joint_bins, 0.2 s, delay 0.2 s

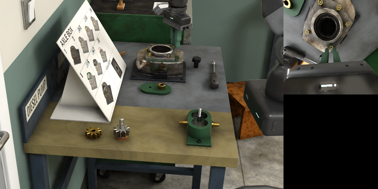R joints 31 34 95 0 50 -60, 410 -287 949, 0 0 -100, 49 -87 0, 13. Torso joints 475. Base. Camera 663 1307 1608, -7 -87 -48, -100 7 2

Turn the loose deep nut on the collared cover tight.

123 128 129 128 127 133 30 128 128 128 128
